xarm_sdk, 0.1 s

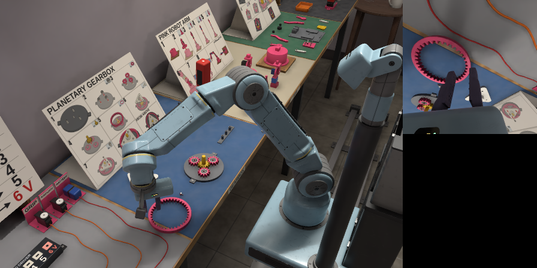R 424 381 57, 0 0 -100, 71 70 0, 26. Base. Camera -79 922 900, 40 -67 -62, -87 -50 -1
arm.set_servo_cartesian([424.3, 380.9, 56.8, -180.0, -0.2, 134.5])
arm.set_gripper_position(311)
base.move(0.0, 0.0, 0.0)

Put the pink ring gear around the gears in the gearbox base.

arm.set_servo_cartesian([425.4, 381.8, 54.7, -180.1, -0.4, 134.5])
base.move(0.0, -0.2, 0.0)
